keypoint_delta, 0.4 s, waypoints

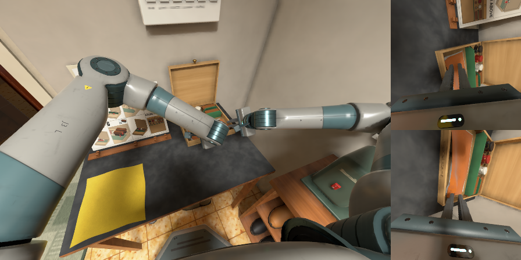R 195 503 534, -24 71 66, -24 -70 67, 13. L 8 503 467, -24 71 66, -24 -70 67, 14. Head -11 46. Camera 597, 0 72 69, 100 0 0

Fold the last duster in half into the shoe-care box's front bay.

R500496500 L501496499499500501499500501 E500500
